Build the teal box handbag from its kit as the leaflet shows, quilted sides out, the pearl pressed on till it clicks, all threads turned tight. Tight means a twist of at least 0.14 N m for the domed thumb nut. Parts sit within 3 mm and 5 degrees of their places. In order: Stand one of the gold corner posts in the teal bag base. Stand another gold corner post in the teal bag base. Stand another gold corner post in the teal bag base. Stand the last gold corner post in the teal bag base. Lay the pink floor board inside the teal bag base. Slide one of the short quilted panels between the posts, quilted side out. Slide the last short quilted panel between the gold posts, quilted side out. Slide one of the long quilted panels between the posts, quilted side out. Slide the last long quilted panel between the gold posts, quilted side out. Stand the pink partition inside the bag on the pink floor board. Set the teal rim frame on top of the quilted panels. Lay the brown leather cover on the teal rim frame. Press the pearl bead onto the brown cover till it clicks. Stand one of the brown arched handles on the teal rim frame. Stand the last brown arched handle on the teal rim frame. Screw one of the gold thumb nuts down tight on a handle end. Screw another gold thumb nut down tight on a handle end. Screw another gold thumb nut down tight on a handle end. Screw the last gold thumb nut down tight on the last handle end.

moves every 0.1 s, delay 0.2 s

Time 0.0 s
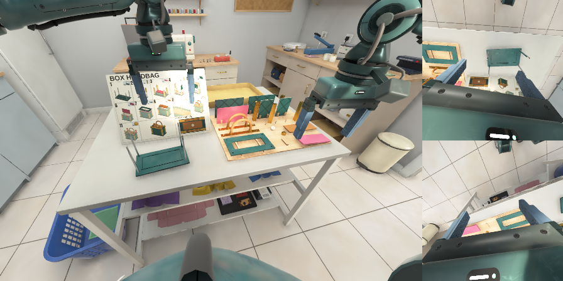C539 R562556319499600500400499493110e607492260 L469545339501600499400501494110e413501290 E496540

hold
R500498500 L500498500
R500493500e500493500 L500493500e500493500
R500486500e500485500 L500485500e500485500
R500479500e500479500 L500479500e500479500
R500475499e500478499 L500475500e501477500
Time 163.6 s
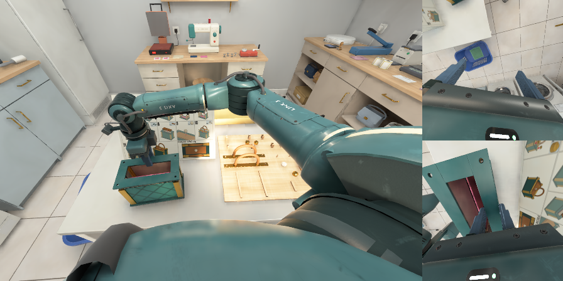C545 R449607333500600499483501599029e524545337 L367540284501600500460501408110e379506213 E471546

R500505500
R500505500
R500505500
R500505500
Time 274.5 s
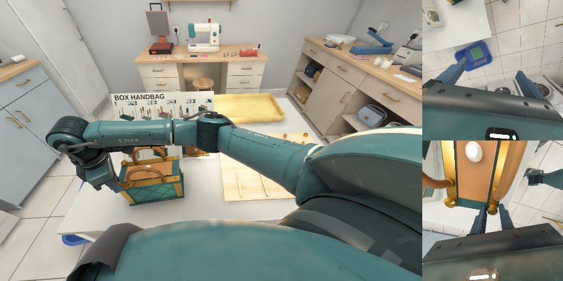C545 R431607309500600499556499417027e505562321 L367538284501600500460501408110e379505213 E471546

R500500500500448500500
R500500500500441500500
R500500500500439500500e500494502
R500500500500439500500
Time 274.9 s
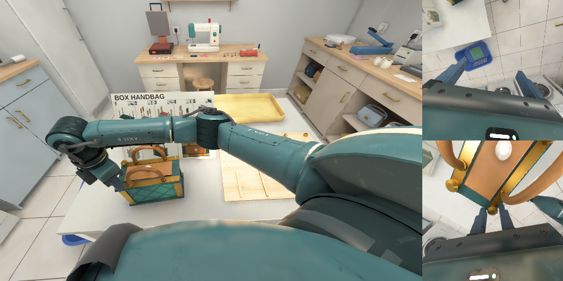C545 R431607309500600499590499456027e504560322 L367538284501600500460501408110e379505213 E471546

R500500499499439500500
R500500500499439500500
R500500501500439500500
R500500501500439500500
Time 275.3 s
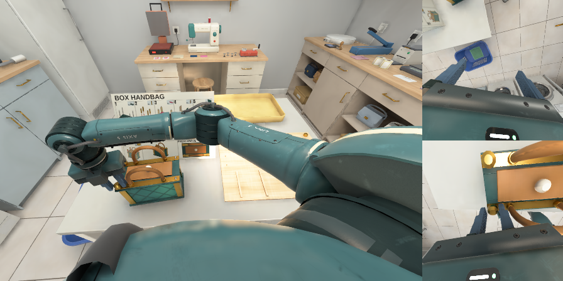C545 R431607309500600499591500542027e504557323 L367539284501600500460501408110e379505213 E471546

R500499500499439500500
R500500500499439500500
R500500500499439500500
R500500500499439500500
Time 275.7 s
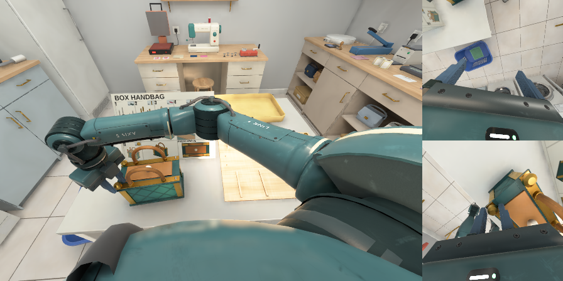C545 R431607309501600499524501597027e504553324 L367539284501600500460501408110e379505213 E471546

R500500500499439501500e500499501
R500499500500439501500
R500500500500439500500
R500499500500439500500
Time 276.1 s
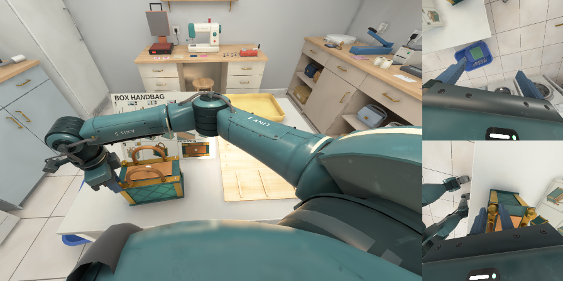C545 R431607309501600499440501580027e504551325 L367539284501600500460501408110e379505213 E471546

R500500500499439500500
R500500501499440500500
R500500500499440500500
R500500500500439500500
